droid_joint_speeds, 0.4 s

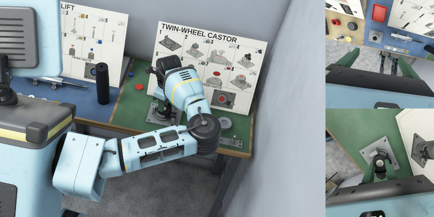R joints 143 68 -109 104 -84 86 140, 500 -396 64, 0 1 -100, 97 -26 0, 29. L joints 162 42 -96 87 -63 110 -132, 512 261 317, 0 0 -100, 0 -100 0, 110. Torso joints 278. Base. Camera -435 -490 1175, 64 6 -77, 19 -98 8

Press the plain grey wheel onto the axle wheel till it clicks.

[0.05, 0.17, 0.08, -0.29, -0.02, 0.19, -0.28, 0.37, 0.00, 0.00, 0.00, 0.00, 0.00, 0.00, 0.00, 0.00, 0.000, 0.000, 0.000, 0.000]
